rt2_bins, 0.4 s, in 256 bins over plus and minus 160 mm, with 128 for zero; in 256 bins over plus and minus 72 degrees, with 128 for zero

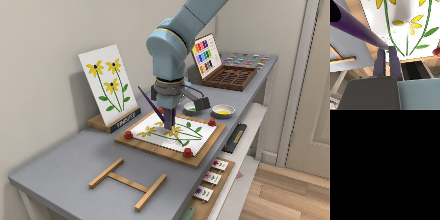R 569 226 70, 7 -1 -100, 0 -100 1, 7. Camera 304 664 355, 48 -76 -44, -86 -51 -5

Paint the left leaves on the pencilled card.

0 128 113 128 128 128 128 255
